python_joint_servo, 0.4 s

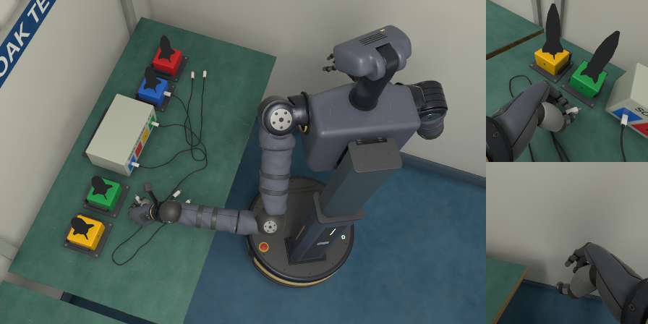R joints 7 30 -41 132 -5 -74 97, 451 -78 143, 32 56 -76, 87 -50 0, 23, tips 15 21 125, 15 73 125, 6 44 74, -10 40 66, -21 40 59. L joints -49 3 79 99 58 -47 54, -4 681 68, 67 9 -74, 38 -89 24, 0, tips 18 -36 123, 17 -56 124, 6 -45 62, -10 -43 56, -22 -42 51. Torso joints 762. Base. Camera -563 477 1635, 39 -10 -91, -14 -99 5
right.servo_j([0.123, 0.529, -0.710, 2.304, -0.089, -1.298, 1.689])
right.gripper.move(0.023)
right.move_thumb(0.015, 0.021, 0.125)
right.move_index(0.015, 0.073, 0.125)
right.move_middle(0.006, 0.044, 0.074)
right.move_ring(-0.010, 0.040, 0.066)
right.move_little(-0.021, 0.040, 0.059)
left.servo_j([-0.859, 0.054, 1.375, 1.723, 1.017, -0.827, 0.945])
left.gripper.move(0.000)
left.move_thumb(0.018, -0.036, 0.123)
left.move_index(0.017, -0.056, 0.124)
left.move_middle(0.006, -0.045, 0.062)
left.move_ring(-0.010, -0.043, 0.056)
left.move_little(-0.022, -0.042, 0.051)
torso.move(0.762)
base.move(0.000, 0.000, 0.000)

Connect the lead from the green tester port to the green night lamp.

right.servo_j([0.123, 0.528, -0.711, 2.303, -0.091, -1.299, 1.689])
right.move_little(-0.021, 0.040, 0.060)
left.servo_j([-0.579, 0.025, 1.433, 1.820, 0.382, -1.002, 1.487])
left.move_thumb(0.019, -0.063, 0.111)
left.move_index(0.022, -0.028, 0.110)
left.move_ring(-0.011, -0.043, 0.055)
left.move_little(-0.022, -0.042, 0.050)
